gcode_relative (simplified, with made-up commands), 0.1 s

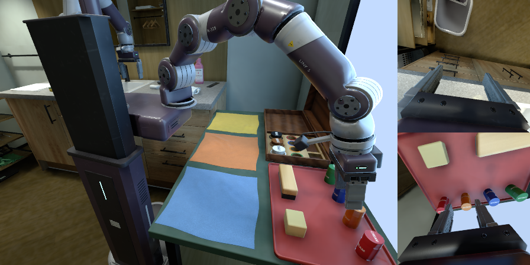R -127 -696 103, 3 -22 -97, 100 9 1, 51. L 306 214 256, -1 0 -100, -10 100 1, 94. Base. Camera -540 -509 431, 82 34 -45, 36 -93 -4

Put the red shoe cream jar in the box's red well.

T1 G91 G1 X-18.4 Y-10.1 Z-1.3 A-0.7 B-0.2 C-0.1 S51.2
